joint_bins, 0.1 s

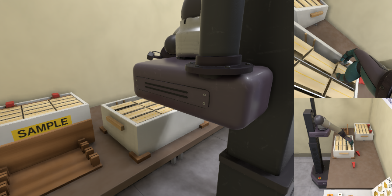R joints 84 63 57 132 39 -28 -97, 408 -130 929, -1 1 -100, 100 -1 -1, 44, tips 15 18 125, 24 76 125, 6 76 126, -10 41 61, -22 39 56. Torso joints 796. Base. Camera -186 383 1145, 75 -59 -31, -63 -78 -5

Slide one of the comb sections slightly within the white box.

130 129 125 125 123 131 128 115 128 128 128 128 128 128 128 128 128 128 128 128 128 128 128 128 128 128 128
